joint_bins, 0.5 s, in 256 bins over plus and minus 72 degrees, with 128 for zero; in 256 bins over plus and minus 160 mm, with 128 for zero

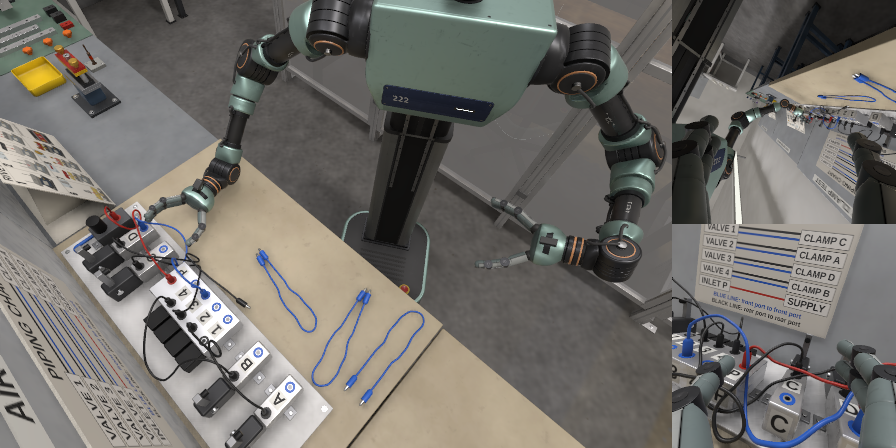R joints -34 46 78 55 47 71, 408 -589 945, 97 -22 9, -24 -92 30, 105, tips 0 -60 146, 12 62 147, -12 62 147. L joints -14 50 115 -62 86 27, 300 187 1059, -23 -91 -35, 93 -10 -36, 126, tips 0 75 145, 12 -74 147, -12 -74 147. Torso joints 803. Base. Camera 778 -80 1780, -50 -10 -86, -22 97 2

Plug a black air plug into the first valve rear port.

131 130 123 82 143 114 243 128 126 128 128 130 128 128 130 128 128 128 128 128 128 128 255 128 128 128 128 128 128 128 128 128 128 128 128 128
